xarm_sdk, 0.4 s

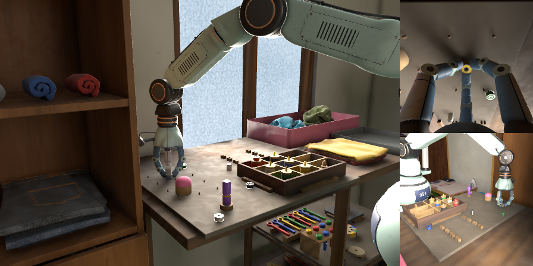R 622 43 27, 1 0 -100, 63 -78 1, 15, tips 0 -15 146, 13 7 146, -14 8 147. Base. Camera 1 731 366, 57 -79 -23, -81 -59 -2
arm.set_servo_cartesian([622.0, 43.3, 27.5, 179.6, -0.6, 38.9])
arm.set_gripper_position(89)
arm.move_thumb(0.0, -14.9, 146.2)
arm.move_index(13.4, 7.3, 146.2)
arm.move_middle(-14.0, 8.1, 146.5)
base.move(0.0, 0.0, 0.0)

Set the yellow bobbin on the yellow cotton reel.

arm.set_servo_cartesian([590.2, 25.9, 59.9, 179.6, -0.6, 38.9])
arm.set_gripper_position(2)
arm.move_thumb(0.0, -6.7, 142.6)
arm.move_index(2.5, 1.5, 140.3)
arm.move_middle(-2.6, 1.6, 140.2)
